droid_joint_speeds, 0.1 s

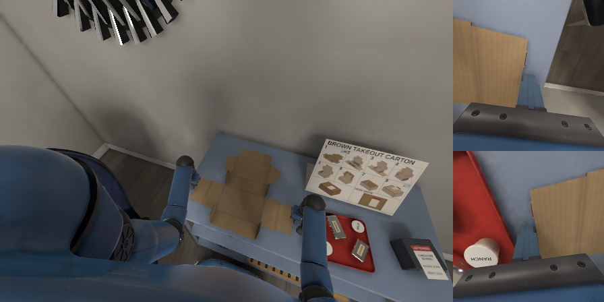R joints -2 5 83 0 -87 1, 462 -201 812, 0 0 -100, -1 100 0, 0. L joints 20 8 79 0 -87 -20, 456 355 812, 0 0 -100, -1 100 0, 0. Torso joints 782. Base. Head 20 52. Camera 100 26 1701, 58 21 -79, 34 -94 0

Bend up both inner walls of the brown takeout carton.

[-0.07, -0.01, 0.03, 0.00, -0.02, 0.07, 1.00, -0.05, -0.04, 0.08, 0.00, -0.03, 0.05, 1.00, 0.000, 0.000, 0.000, 0.00, 0.00, 0.00]
